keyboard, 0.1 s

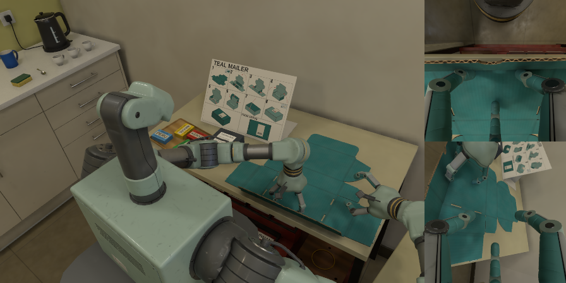R 363 805 685, -27 50 82, 80 -37 48, 80, tips 0 -48 146, 41 24 146, -42 24 146. L 176 924 767, 0 100 0, -99 0 13, 80, tips 0 48 146, 41 -24 146, -41 -24 147. Base. Camera 951, -7 63 77, 99 11 0

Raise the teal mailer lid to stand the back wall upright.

R> d12 f3 w12 i1 e3 j6 L> a6 s8
